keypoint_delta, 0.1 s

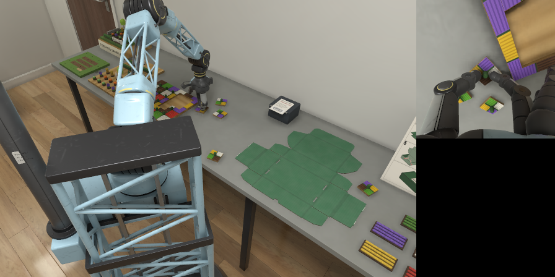R -59 964 1359, 0 100 -1, -30 1 95, 17, tips 0 -22 176, 30 125 157, 0 19 178, -30 124 157. Base. Camera 999, -2 66 75, 100 2 0

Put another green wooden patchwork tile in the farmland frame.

R500502500498499509503499492t500505500i500500500m500495500r500500500 B500500500
